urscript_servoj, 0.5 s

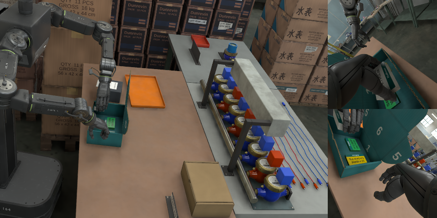R joints 58 78 -72 101 92 -42 -18, 499 -352 967, 0 0 -100, 81 59 0, 30, tips 12 18 104, 17 61 105, 3 61 105, -10 61 103, -24 63 92. L joints 78 17 -95 94 82 -45 -8, 453 -100 958, 0 0 -100, -11 99 0, 74, tips 13 7 104, 18 -79 106, 3 -79 105, -10 -80 102, -23 -78 91. Torso joints 791. Base. Camera 713 -1676 2053, 3 83 -55, 98 8 18
servoj([1.0130, 1.3577, -1.2596, 1.7679, 1.6059, -0.7355, -0.3228]) # right
rq_move(160) # right
set_thumb([0.012, 0.018, 0.104]) # right
set_index([0.017, 0.061, 0.105]) # right
set_middle([0.003, 0.061, 0.105]) # right
set_ring([-0.010, 0.061, 0.103]) # right
set_little([-0.024, 0.063, 0.092]) # right
servoj([1.3535, 0.3050, -1.6638, 1.6384, 1.4364, -0.7871, -0.1409]) # left
rq_move(22) # left
set_thumb([0.013, 0.007, 0.104]) # left
set_index([0.018, -0.079, 0.106]) # left
set_middle([0.003, -0.079, 0.105]) # left
set_ring([-0.010, -0.080, 0.102]) # left
set_little([-0.023, -0.078, 0.091]) # left
set_torso([0.791])
set_base([0.000, 0.000, 0.0000])

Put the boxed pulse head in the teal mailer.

set_thumb([0.013, 0.018, 0.104]) # right
set_index([0.017, 0.061, 0.106]) # right
set_middle([0.004, 0.061, 0.105]) # right
set_ring([-0.010, 0.061, 0.102]) # right
set_little([-0.023, 0.063, 0.092]) # right
servoj([1.2963, 0.2827, -1.6870, 1.5796, 1.4087, -0.7454, -0.1768]) # left
rq_move(68) # left
set_thumb([0.011, -0.002, 0.106]) # left
set_index([0.018, -0.075, 0.107]) # left
set_middle([0.003, -0.075, 0.105]) # left
set_ring([-0.010, -0.076, 0.103]) # left
set_base([0.000, 0.000, -0.0002])
